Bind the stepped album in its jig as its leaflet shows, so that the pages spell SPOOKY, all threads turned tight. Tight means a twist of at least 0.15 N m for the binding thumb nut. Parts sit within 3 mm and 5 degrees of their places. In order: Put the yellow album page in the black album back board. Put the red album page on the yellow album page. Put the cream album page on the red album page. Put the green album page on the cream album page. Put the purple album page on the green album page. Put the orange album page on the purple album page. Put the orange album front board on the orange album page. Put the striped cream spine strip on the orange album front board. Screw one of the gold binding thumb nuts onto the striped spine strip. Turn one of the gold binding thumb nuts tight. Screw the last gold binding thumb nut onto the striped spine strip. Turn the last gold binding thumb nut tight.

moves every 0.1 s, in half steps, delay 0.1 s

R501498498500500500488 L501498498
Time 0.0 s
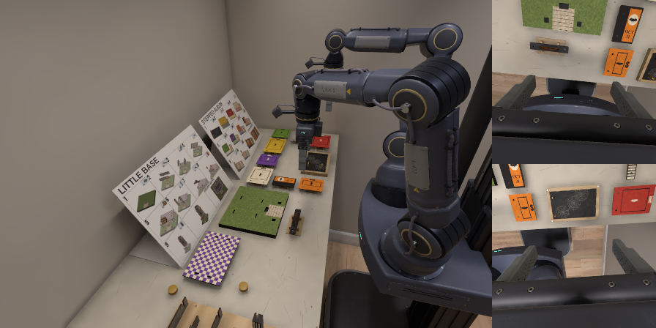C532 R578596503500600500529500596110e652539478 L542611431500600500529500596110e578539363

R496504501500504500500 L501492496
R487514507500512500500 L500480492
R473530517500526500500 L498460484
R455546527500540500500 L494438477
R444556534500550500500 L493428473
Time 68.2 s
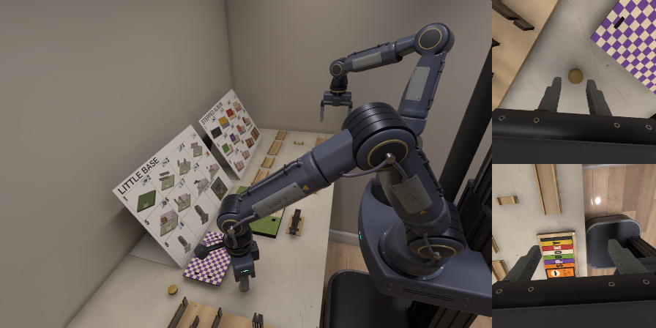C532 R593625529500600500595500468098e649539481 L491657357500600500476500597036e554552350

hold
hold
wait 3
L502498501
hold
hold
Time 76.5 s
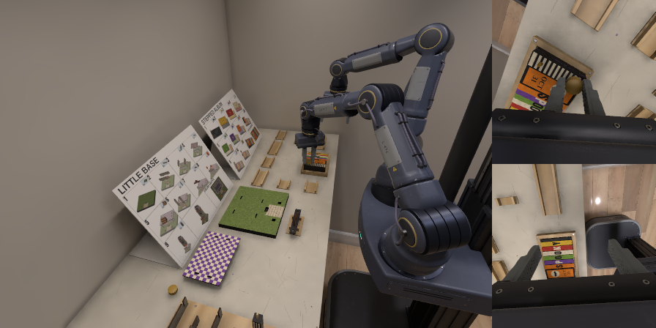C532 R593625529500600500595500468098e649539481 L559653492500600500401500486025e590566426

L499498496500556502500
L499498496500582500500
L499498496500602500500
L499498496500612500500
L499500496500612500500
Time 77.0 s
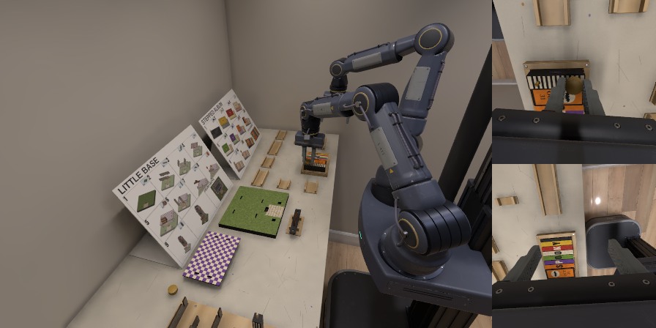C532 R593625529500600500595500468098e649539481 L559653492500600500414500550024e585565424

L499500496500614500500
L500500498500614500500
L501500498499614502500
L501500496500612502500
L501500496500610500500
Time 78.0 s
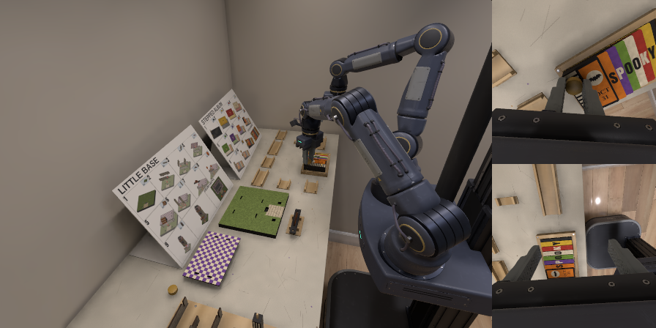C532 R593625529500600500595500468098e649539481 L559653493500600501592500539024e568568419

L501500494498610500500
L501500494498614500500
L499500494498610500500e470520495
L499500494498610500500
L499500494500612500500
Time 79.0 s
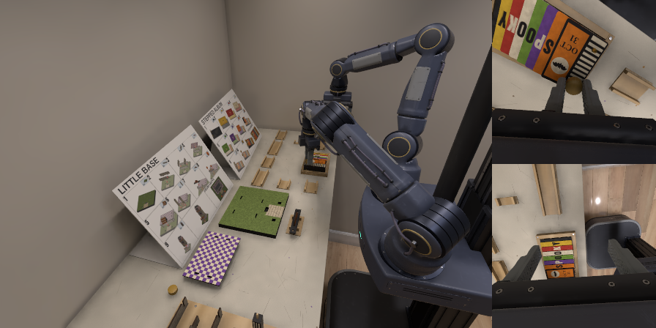C532 R593625529500600500595500468098e649540481 L559653493500600500500500400024e556575416

L497500497500610502500
L497500497500612502500
L497500497500612502500e479524499
L497500497500608500500
L499500496500592500500
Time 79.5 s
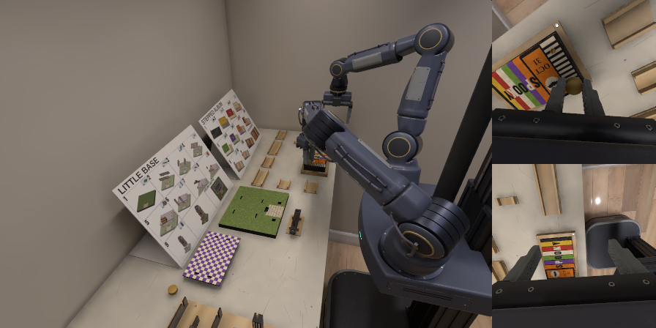C532 R593625529500600500595500468098e649540481 L559653492500600500414500449024e551580415

L500500498500568502500
L500500498500540502500
hold
hold
hold
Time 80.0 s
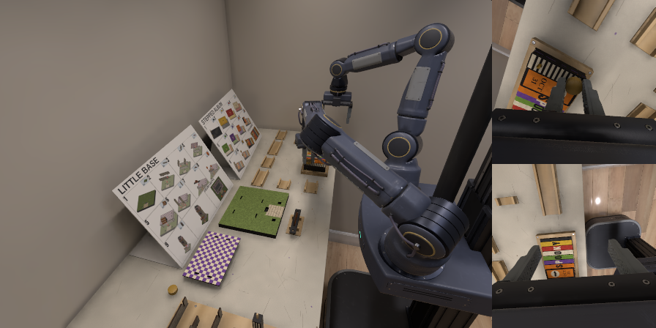C532 R593625529500600500595500468098e649540481 L559653492500600500401500490024e549582415

L500500498500498500510
L500500498500498500507
hold
hold
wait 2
L501498498500484500500
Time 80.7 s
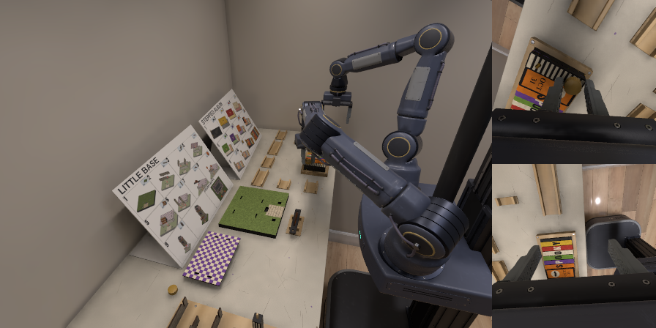C532 R593625529500600500595500468098e649540481 L559654492500600500401500489031e549582415

L501498498500456500500
L501498498500428500500
L501498498500406500500
L501498498500392500500
L501498498500388500500e513486503
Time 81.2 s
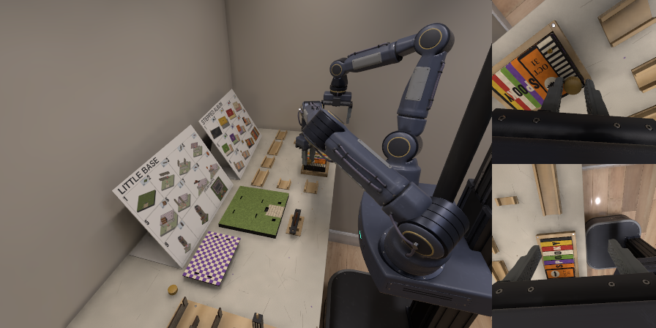C532 R593625529500600500595500468098e649540481 L559654492500600500424500435031e551580415

L501498498500390500500
L501500498500390500500
L501498498500390500500
L501498498500386500500
L501498498500386500500
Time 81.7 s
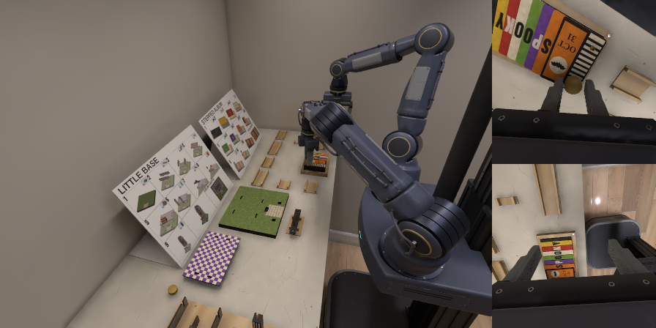C532 R593625529500600500595500468098e649539481 L559654492500600500518500402031e556575416

L501498498500390500500
L501498498500390500500
L500498498500388500500
L501498498500390500500e520490506
L501498498500390500500
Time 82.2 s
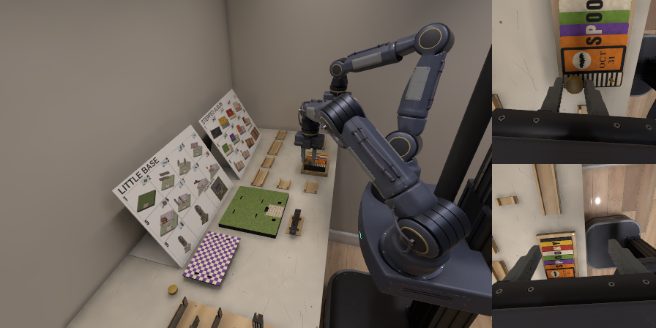C532 R593625529500600500595500468098e649539481 L559653492500600500594500466031e562571418

L501498498500390500500
L501498498500390500500
L501498498500388500500
L501498498500390500500
L501498498500388500500
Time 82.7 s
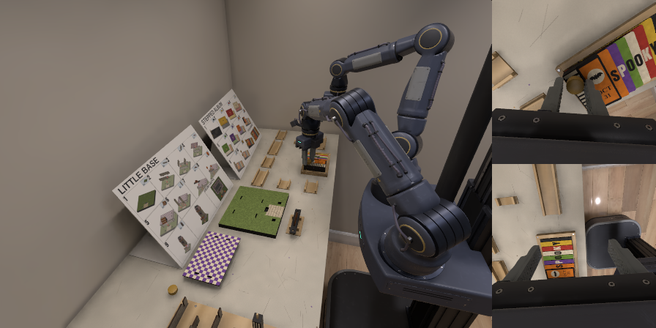C532 R593625529500600500595500468098e649539481 L559654492500600500577500564031e569568419

L501498498500388500500
L501498498500388500500
L500498498500390502500
L500500498500388502500
L501500498500390500500
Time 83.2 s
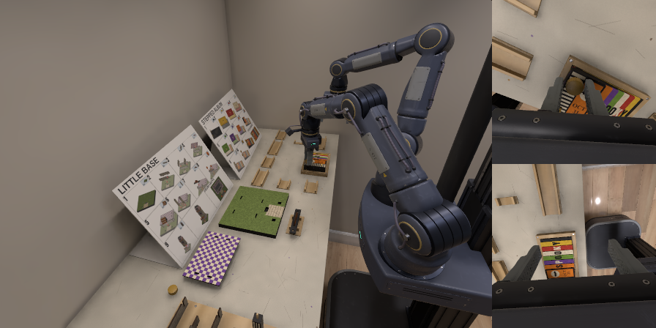C532 R593625529500600500595500468098e649539481 L559653492500600500484500599031e577565422

L501498498500388500500
L501498498502388500500e523500509
L501498498502390500500
L501498498500390500500
L501498498500400500500
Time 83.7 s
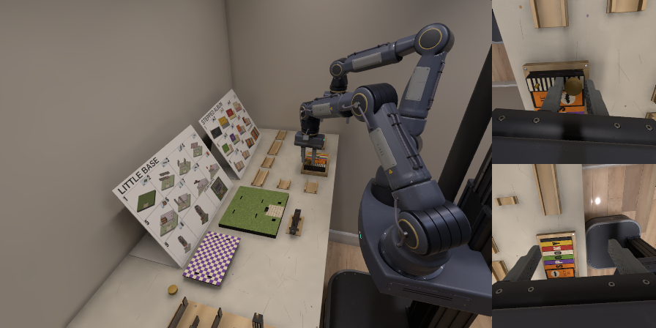C532 R593625529500600500595500468098e649540481 L559653492500600500406500535031e585565424

L501498498500416500500
L501500498500442500500
L501500498500472500500
L501498498
hold
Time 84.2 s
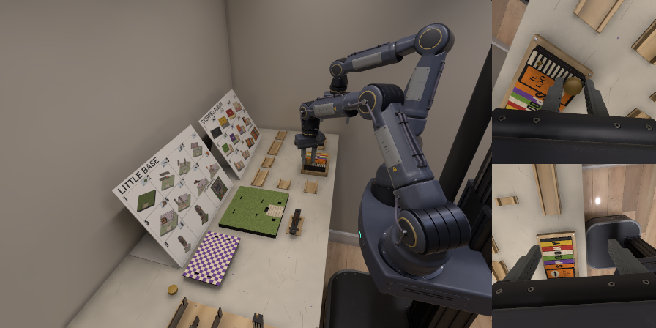C532 R593625529500600500595500468098e649540481 L559654492500600500402500481031e590566426

hold
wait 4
L501498498500500502486
hold
hold
hold
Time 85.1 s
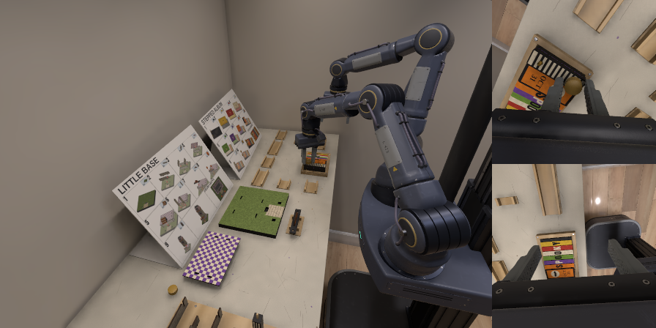C532 R593625529500600500595500468098e649540481 L559653492500600500402500481027e590566426

hold
hold
L501500498500516500500
L501500498500544500500
L501500498500572500500
L501500498500596500500
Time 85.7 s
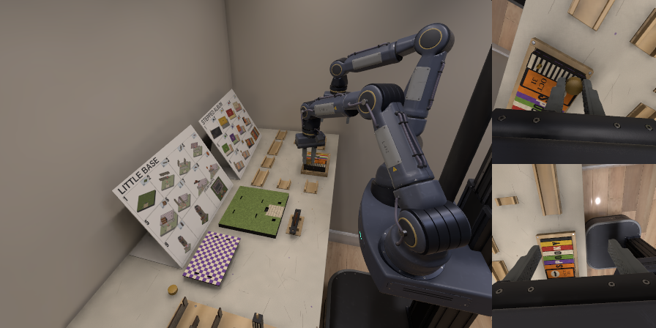C532 R593625529500600500595500468098e649540481 L559653492500600500400500496024e589565426

L501500498500608500500
L501500498498612500500
L501500498498610500500
L501500498500610498500
L501500498500612498500
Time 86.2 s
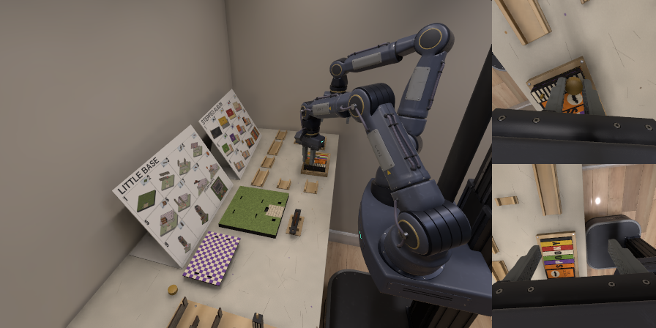C532 R593625529500600500595500468098e649540481 L559653492499600500440500580024e582565423

L501500498498612500500
L501500498498610500500
L501500498498612500500
L501500498500612498500
L503500497500612498500
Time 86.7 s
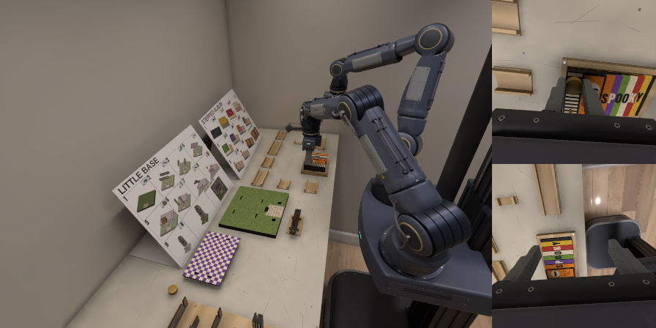C532 R593625529500600500595500468098e649540481 L559653493499600500539501592024e574566421

L503500497498612500500
L503500497500610500500
L501500498500612500500
L501500498500612500500e468516493
L501500498500612500500
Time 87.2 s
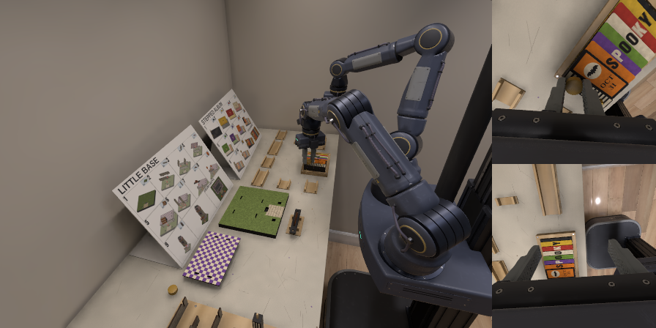C532 R593625529500600500595500468098e649540481 L559654493499600500599501513024e567569419

L501500498500612500500
L501500498498614500500
L501500498498612500500
L501500498500612500500
L501500498500610500500
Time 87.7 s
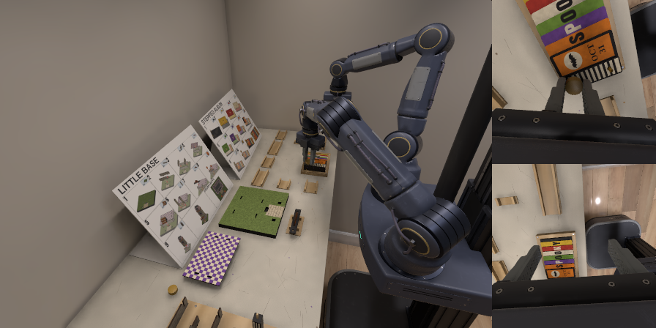C532 R593625529500600500595500468098e649539481 L559654493499600500560500420024e560573417

L501500498500612500500
L501500498500612500500
L501500498500612500500
L501500498500612500500e477524497
L501500496498612500500
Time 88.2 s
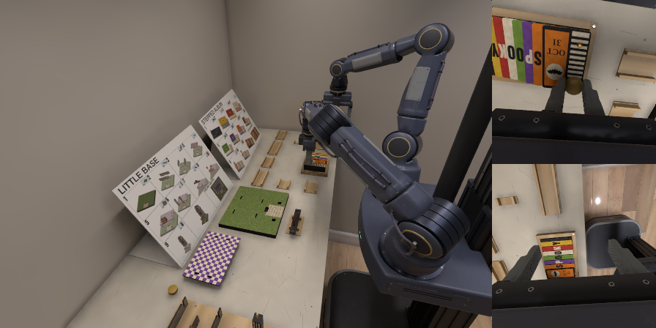C532 R593625529500600500595500468098e649539481 L559654493499600501463500407024e554577416

L501500496498614500500
L501500498498604500500
L501500498500588500500
L501500498500560500500
L501500498500528500500
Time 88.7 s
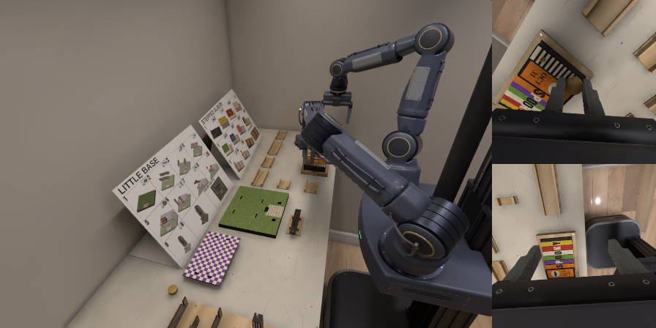C532 R593625529500600500595500468098e649539481 L559654492500600500403500477024e550582415

hold
hold
L501500498500500500510
L501500498500500500507
hold
hold
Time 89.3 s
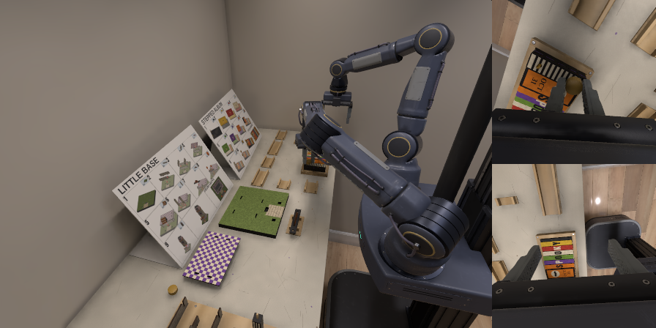C532 R593625529500600500595500468098e649539481 L559654492500600500401500490026e550582415

L501498498500494500500
L501498498500470500500
L501498498500440500500
L501498498502414500500
L500498498502398500500e508488500
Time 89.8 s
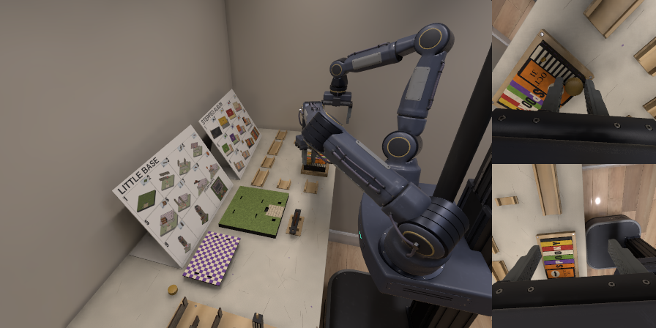C532 R593625529500600500595500468098e649539481 L559654492500600500408500460031e551581416

L501498498500390500500
L502498500500390500500
L501496498500388500500
L501498498500386500500
L501498498500388500500
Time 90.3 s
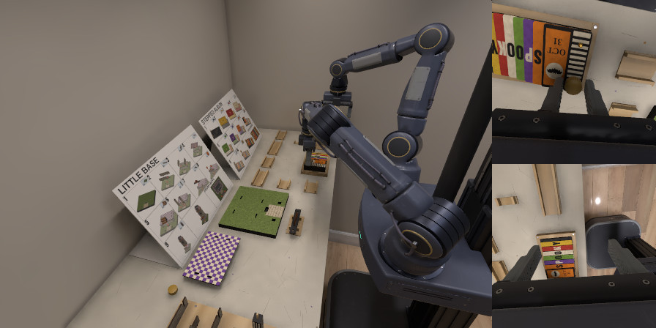C532 R593625529500600500595500468098e649539481 L559654492500600500486500401031e554577416

L500498498500386502500
L500498498500388502500e517488504
L501498498502388500500
L501498498502388500500
L501498498500388500500
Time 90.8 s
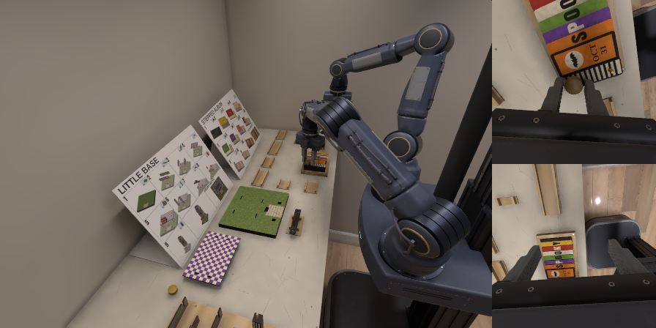C532 R593625529500600500595500468098e649539481 L559654492499600501579501438031e560572417

L501498498500388500500
L501498498500388500500
L501498498502386500500
L501498498502388500500
L501498498500390500500
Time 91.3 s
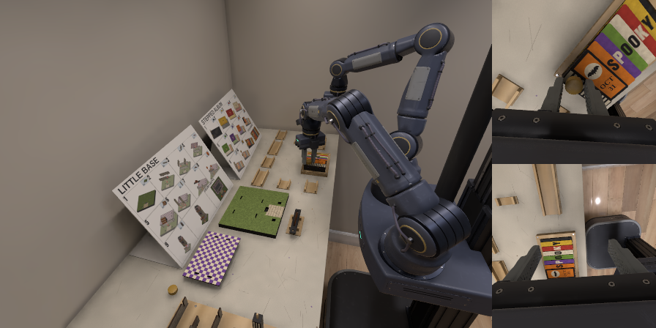C532 R593625529500600500595500468098e649539481 L559654492499600500593501537031e567568419

L501498498500388500500
L501498498500390500500
L501498498500390500500
L501498498502388500500
L501498498502386501500
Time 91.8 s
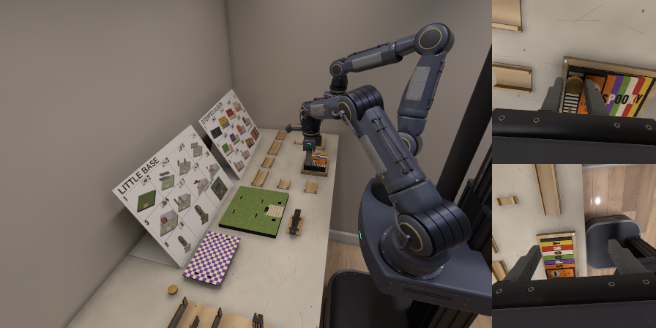C532 R593625529500600500595500468098e649539481 L559654492500600499515501599031e575566421

L501498498500388500500
L501498498500388500500
L500498498500390500500
L501498498500388500500
L501498498500388500500
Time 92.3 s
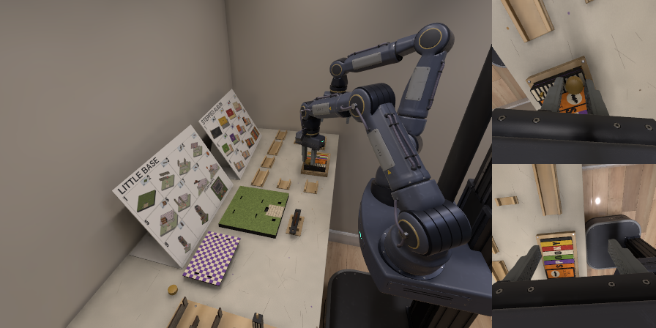C532 R593625529500600500595500468098e649539481 L559653492500600499422500563031e583565424

L501498498500390502500e523502509
L501500498500406502500
L501500498502426500500
L501498498502456500500
hold
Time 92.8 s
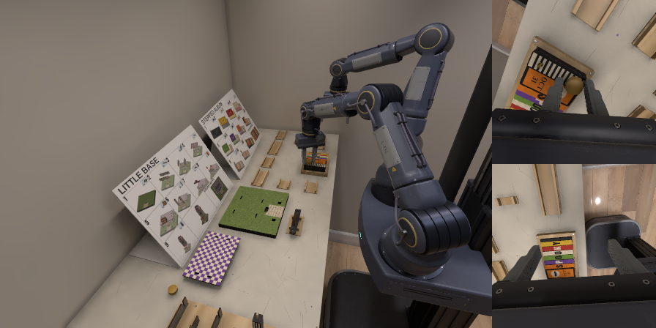C532 R593625529500600500595500468098e649539481 L559654492500600500402500483031e589566426

hold
hold
L502498500500500500486
hold
hold
hold
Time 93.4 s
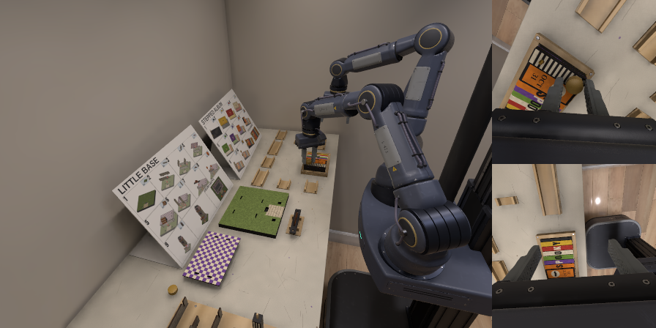C532 R593625529500600500595500468098e649539481 L559653493500600500402500480030e589566426

hold
hold
L501500496500518500500
L501500496500546500500
L499500496500574500500
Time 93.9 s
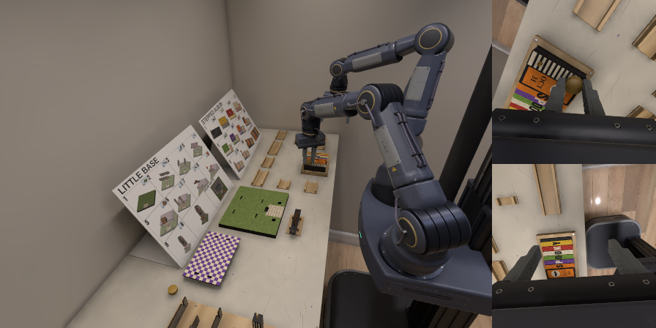C532 R593625529500600500595500468098e649539481 L559653493500600500401500490024e589566426

L500500498500596500500
L500500498500606500500
L500500498500610500500
L500500498500610500500
L500500498500612500500
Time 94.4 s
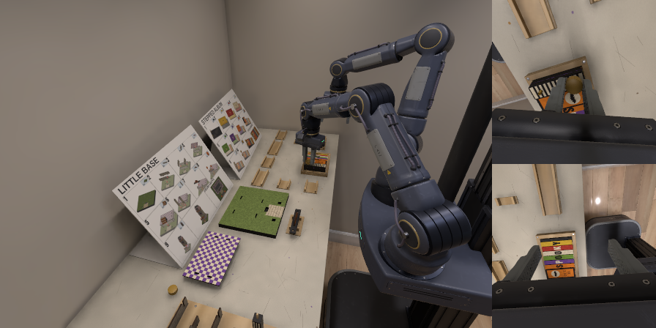C532 R593625529500600500595500468098e649539481 L559653493500600500432500573024e582565424

L500500498500612500500
L500500498500614500500
L500500498500612500500
L501500498500610500500
L502500500500612500500
